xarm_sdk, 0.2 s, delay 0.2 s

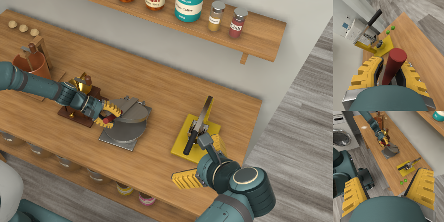R 350 -305 560, 43 61 -66, 90 -38 23, 87. L 554 44 219, 18 -85 -50, -65 27 -71, 25. Camera 6 -337 1230, 54 18 -82, 39 -92 6
right.set_servo_cartesian([349.6, -305.3, 560.0, 160.9, -45.3, 80.8])
right.set_gripper_position(848)
left.set_servo_cartesian([554.2, 44.5, 219.1, -125.0, -30.1, -148.5])
left.set_gripper_position(239)

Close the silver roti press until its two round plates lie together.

right.set_servo_cartesian([349.8, -305.3, 560.0, 160.9, -45.3, 80.8])
left.set_servo_cartesian([514.4, 43.4, 150.5, -122.7, -17.0, -160.7])
left.set_gripper_position(219)
